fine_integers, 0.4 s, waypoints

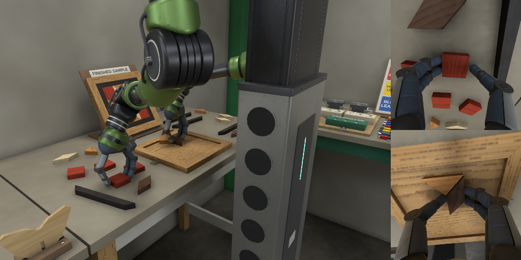R 331 -109 34, -2 -3 -100, -2 -100 3, 31, tips 0 -25 146, 12 23 146, -12 23 147. L 278 210 22, 0 0 -100, 5 100 0, 52, tips 0 35 146, 12 -35 147, -12 -34 147. Base. Camera -352 642 426, 58 -74 -34, -79 -61 -1
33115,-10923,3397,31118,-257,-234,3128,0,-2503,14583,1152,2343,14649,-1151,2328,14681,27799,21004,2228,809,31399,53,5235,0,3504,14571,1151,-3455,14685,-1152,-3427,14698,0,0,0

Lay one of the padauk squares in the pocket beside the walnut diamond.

33162,-10924,3731,31117,-257,-235,3854,0,-2843,14530,1152,2787,14675,-1152,2777,14702,27772,20966,2093,809,31400,53,3197,0,2847,14482,1152,-2883,14592,-1151,-2852,14608,-21,-10,0
